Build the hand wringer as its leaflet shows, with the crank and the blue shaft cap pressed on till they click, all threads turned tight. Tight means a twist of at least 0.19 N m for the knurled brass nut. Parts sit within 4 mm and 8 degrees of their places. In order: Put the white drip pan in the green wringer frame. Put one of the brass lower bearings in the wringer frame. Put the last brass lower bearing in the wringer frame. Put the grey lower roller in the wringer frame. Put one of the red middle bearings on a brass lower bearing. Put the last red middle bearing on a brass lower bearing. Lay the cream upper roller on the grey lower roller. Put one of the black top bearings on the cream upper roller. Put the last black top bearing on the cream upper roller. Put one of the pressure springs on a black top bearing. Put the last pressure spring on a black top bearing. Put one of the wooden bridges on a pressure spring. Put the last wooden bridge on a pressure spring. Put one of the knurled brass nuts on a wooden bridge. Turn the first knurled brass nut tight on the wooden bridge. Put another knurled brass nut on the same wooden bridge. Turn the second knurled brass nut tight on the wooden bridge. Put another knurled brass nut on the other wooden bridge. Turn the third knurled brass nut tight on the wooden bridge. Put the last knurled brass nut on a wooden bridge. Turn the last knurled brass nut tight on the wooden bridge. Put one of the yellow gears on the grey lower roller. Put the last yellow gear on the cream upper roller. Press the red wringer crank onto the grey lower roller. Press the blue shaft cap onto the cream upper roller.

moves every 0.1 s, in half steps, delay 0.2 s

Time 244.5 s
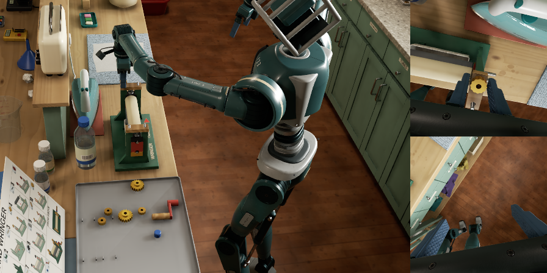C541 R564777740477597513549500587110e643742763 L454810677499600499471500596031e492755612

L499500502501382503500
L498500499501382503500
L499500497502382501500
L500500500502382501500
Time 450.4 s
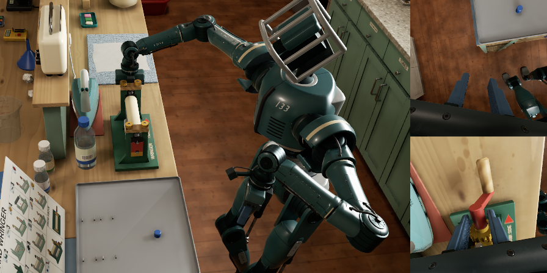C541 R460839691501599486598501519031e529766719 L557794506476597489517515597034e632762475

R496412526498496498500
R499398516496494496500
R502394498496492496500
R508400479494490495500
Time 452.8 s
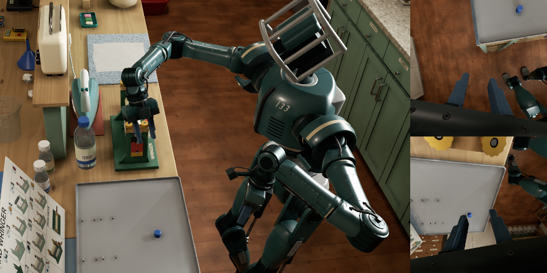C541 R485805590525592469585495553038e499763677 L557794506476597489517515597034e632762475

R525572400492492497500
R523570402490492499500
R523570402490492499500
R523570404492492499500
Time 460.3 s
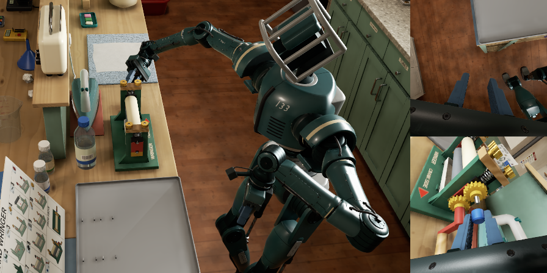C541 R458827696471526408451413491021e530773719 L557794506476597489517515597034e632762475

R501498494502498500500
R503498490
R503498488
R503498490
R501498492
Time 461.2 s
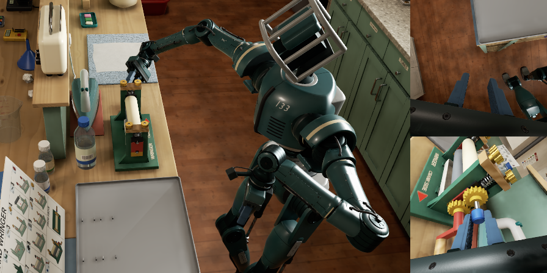C541 R458826693472527408451413490021e532771721 L557794506476597489517515597034e632762475

R503500494
R503500492
R503500492500500498500
R501500490
R501500488
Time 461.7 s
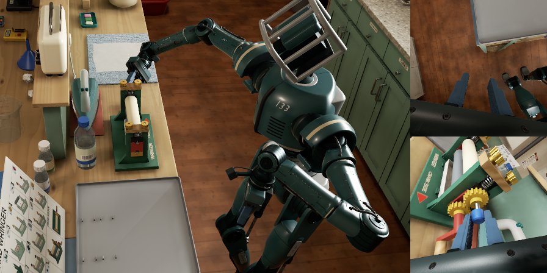C541 R459827692472527408451414490021e532770721 L557794506476597489517515597034e632762475

R503500488
R503500488
R503500490
R503500490
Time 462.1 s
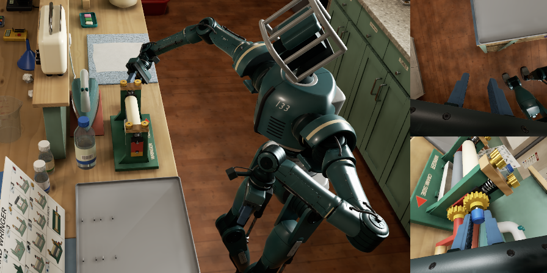C541 R459826690472527408450414490021e533769722 L557794506476597489517515597034e632762475

R503500488
R501500488
R501500486
R500500500
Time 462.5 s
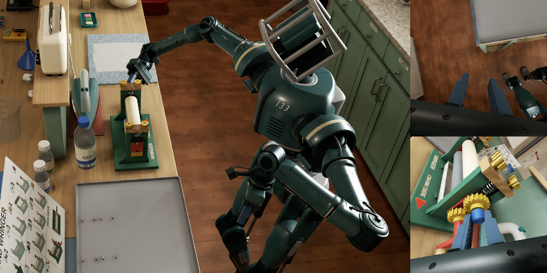C541 R459826689471528408450414490021e534768722 L557794506476597489517515597034e632762475

R500500500
hold
R500500500500502500500
hold
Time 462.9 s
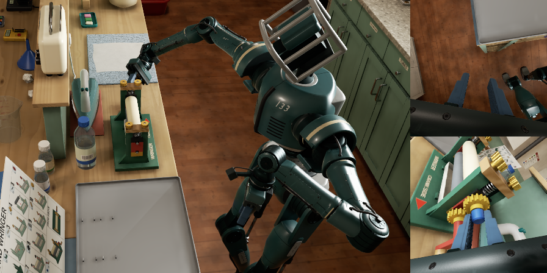C541 R459826689473527408450414489021e534769722 L557794506476597489517515597034e632762475

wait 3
R498500500
R498500502
R497500506
R497500508
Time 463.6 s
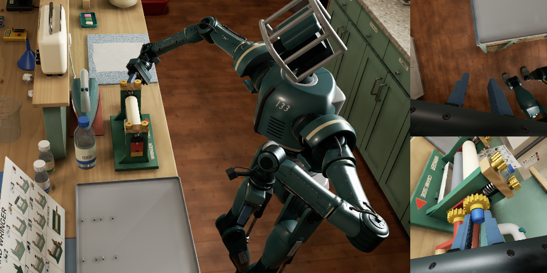C541 R460826689472527408450414489021e534769722 L557794506476597489517515597034e632762475

hold
hold
R500500504
R497500506
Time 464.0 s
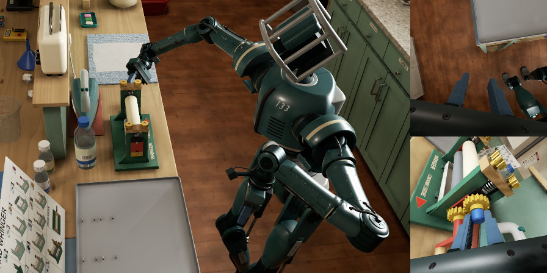C541 R459826690472528408450414489021e534769722 L557794506476597489517515597034e632762475

hold
hold
hold
hold
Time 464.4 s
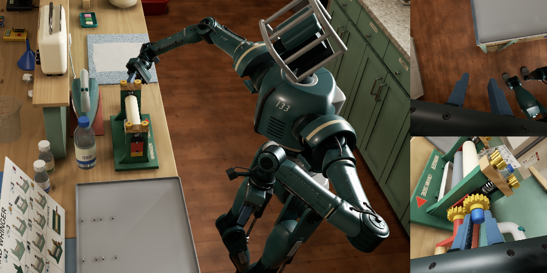C541 R459826690472528408450414489021e533769722 L557794506476597489517515597034e632762475

hold
hold
hold
hold
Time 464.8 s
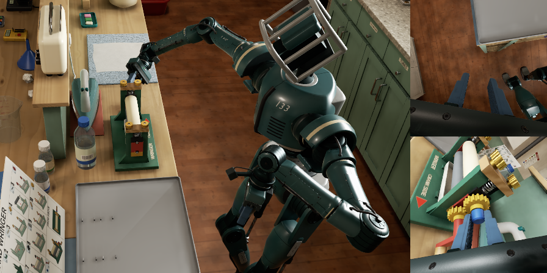C541 R459826690472528408450414489021e533769722 L557794506476597489517515597034e632762475

R500500502
R500500500
R500500496
R501500494
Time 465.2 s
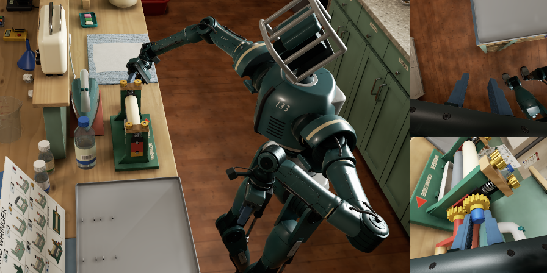C541 R459826690472528408450414489021e534769722 L557794506476597489517515597034e632762475

hold
R500500496500500500510
hold
hold
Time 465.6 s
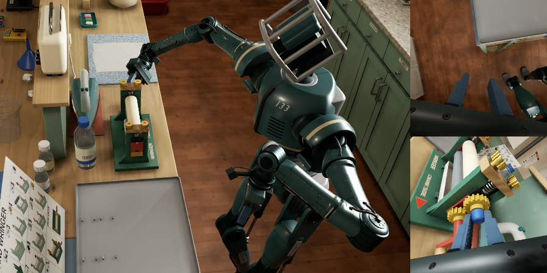C541 R459826689472528408450414489021e534769722 L557794506476597489517515597034e632762475

hold
R500500502
R501500510
R504494520500500500540
R513482531500500500540
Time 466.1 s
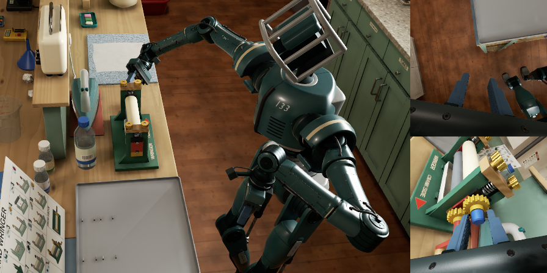C541 R459826689472528408450414489031e534769722 L557794506476597489517515597034e632762475

R523466538500500500540
R537446534
R546430520
R551422511
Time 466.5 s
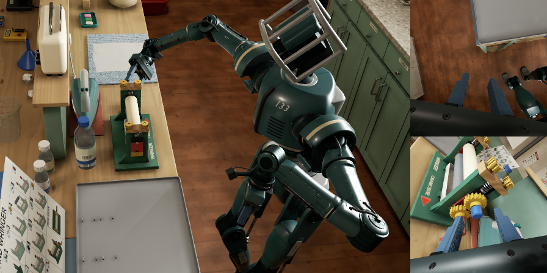C541 R462823695472528408450414489058e537767724 L557794506476597489517515597034e632762475

R552426507
R538444504
R524464502
R510482499
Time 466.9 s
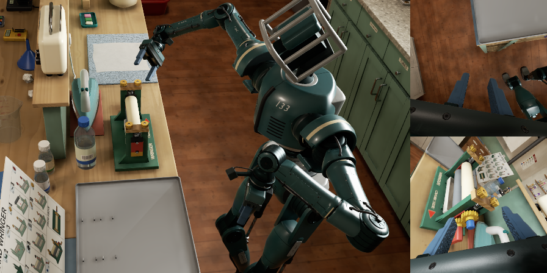C541 R473807698472528408450414489080e551756730 L557794506476597489517515597034e632762475

R504494500
R500500500
hold
hold
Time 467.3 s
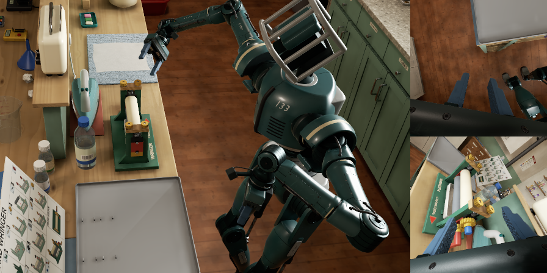C541 R476802698472528408450414489080e555753731 L557794506476597489517515597034e632762475

hold
hold
hold
hold
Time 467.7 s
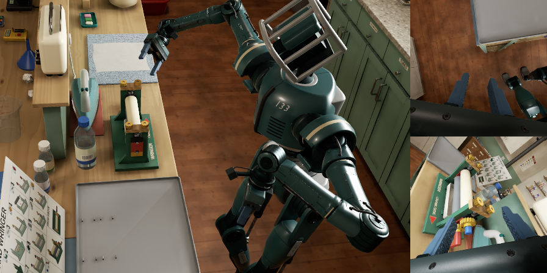C541 R476802698472528408450414489080e555753731 L557794506476597489517515597034e632762475

hold
hold
hold
hold
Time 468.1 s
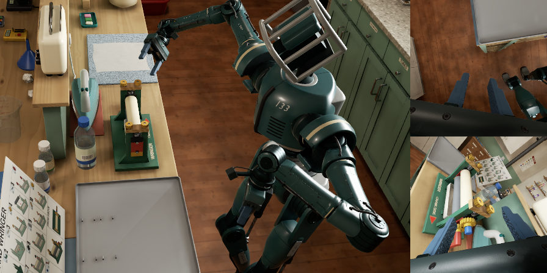C541 R476802698472528408450414489080e555753731 L557794506476597489517515597034e632762475

done
